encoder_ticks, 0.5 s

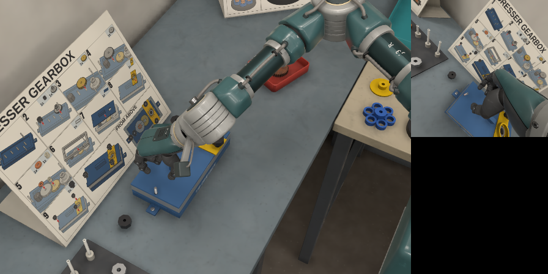R joints 95 33 -107 106 53 -60 74, 566 -11 106, 0 -1 -100, 97 23 -1, 23, tips 15 20 124, 15 73 125, 7 43 74, -10 40 66, -21 39 59. Torso joints 716. Base. Camera 171 486 1043, 30 -53 -79, -87 -50 0
3129,2422,826,3259,2652,1361,2888,23,15,20,124,15,73,125,7,43,74,-10,40,66,-21,39,59,716,0,0,2048

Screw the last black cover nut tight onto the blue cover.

3088,2327,851,3026,3061,1611,2105,23,14,20,124,15,73,125,7,43,74,-10,41,65,-21,39,59,718,0,0,2048
